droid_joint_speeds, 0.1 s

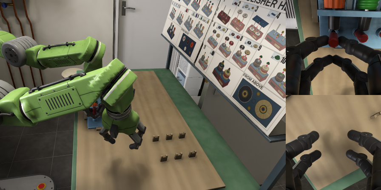R joints 19 -4 78 42 78 -144 76, 551 -272 141, 17 30 -94, 87 -49 0, 44, tips 18 -30 146, 18 30 147, -18 30 146, -18 -30 147. L joints -33 -2 72 38 54 -140 -93, 474 -57 76, 0 0 -100, 100 0 0, 10, tips 18 13 146, 18 -14 146, -18 -6 146, -18 5 146. Torso joints 728. Base. Camera 460 -701 582, 25 80 -54, 97 -24 9

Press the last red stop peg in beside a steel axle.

[0.00, 0.00, 0.00, 0.00, 0.00, 0.00, 0.00, 0.65, 0.000, 0.000, 0.000, 0.000, 0.000, 0.000, 0.000, 0.000, 0.000, 0.000, 0.000, 0.000, 0.01, -0.02, 0.00, 0.02, 0.00, 0.00, -0.01, 1.00, 0.000, 0.000, 0.000, 0.000, 0.000, 0.000, 0.000, 0.000, 0.000, 0.000, 0.000, 0.000, 0.000, 0.000, 0.000, 0.00]
